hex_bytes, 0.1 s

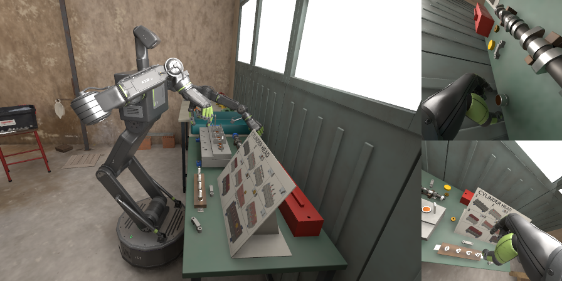R -30 269 778, -1 100 0, 99 1 -17, 25, tips 15 19 124, 16 74 126, 6 43 74, -10 40 66, -22 39 59. L 339 542 1293, 50 86 9, -26 5 96, 34, tips 15 -13 124, 15 -80 125, 6 -43 74, -10 -40 66, -21 -39 59. Base. Camera 1403, 1 40 92, 100 -3 0

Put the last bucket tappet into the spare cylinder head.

800800800800800800BD8800800800800800800800800800800800800800800800800800800800800800B0F7FF7BE800800841800800800800800800800800800800800800800
